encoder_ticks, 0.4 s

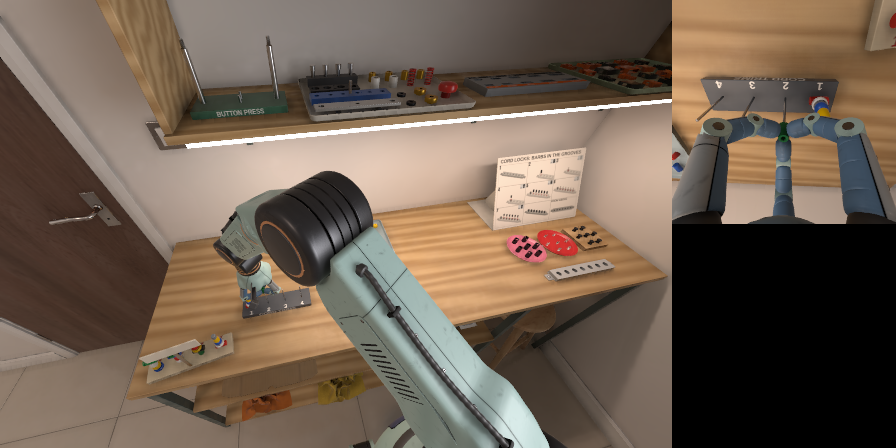R joints -39 48 87 -12 39 -16, 468 352 94, 10 -3 -99, 45 89 2, 10, tips 0 -13 132, 11 6 132, -11 6 132. Torso joints 320. Base. Camera 48 197 774, 70 -11 -71, -16 -99 0
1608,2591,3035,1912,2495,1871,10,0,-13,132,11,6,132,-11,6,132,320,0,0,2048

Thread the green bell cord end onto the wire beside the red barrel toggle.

1609,2601,3034,1909,2486,1874,0,0,-8,129,5,1,127,-7,3,129,320,0,0,2048
